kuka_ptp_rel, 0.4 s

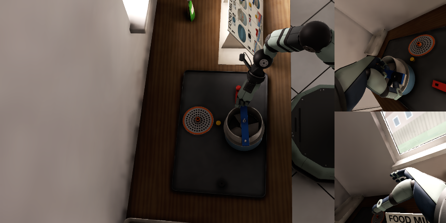R joints 149 21 -7 111 -58 12 25, 553 -109 1154, 14 97 -20, 99 -12 8, 81, tips 13 -10 103, 18 89 104, 3 90 105, -11 90 102. L joints 139 -3 27 113 54 -13 63, 481 204 929, 0 1 -100, -48 -88 -1, 25, tips 14 -14 91, 13 -65 92, 5 -37 62, -8 -33 55. Torso joints 698. Base. Camera 494 952 2463, 16 -40 -90, -99 -11 -13

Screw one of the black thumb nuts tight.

R: PTP_REL {A1 0.09, A2 0.08, A3 -0.09, A4 0.16, A5 -0.08, A6 -0.02, A7 -0.15}
L: PTP_REL {A1 -11.62, A2 -6.34, A3 -4.16, A4 -27.33, A5 14.69, A6 -35.15, A7 19.44}
L: GRIP(24.7)
